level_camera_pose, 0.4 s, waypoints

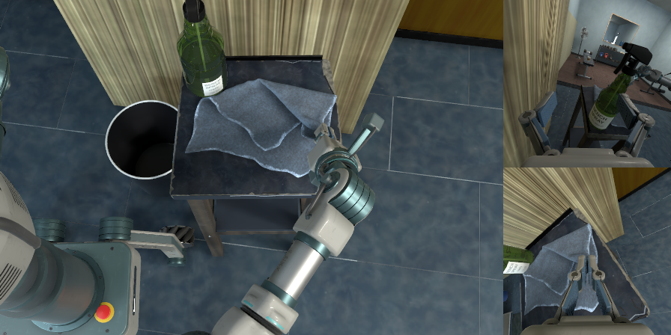R 125 905 378, -3 67 74, 82 43 -36, 2. L -189 759 636, 98 7 -18, -15 -27 -95, 96. Camera 1717, -1 95 33, 100 1 0
R531726344497567574582543464002 L453690409598507482485473405096

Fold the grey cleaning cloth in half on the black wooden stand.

R531727344497567574583543464000
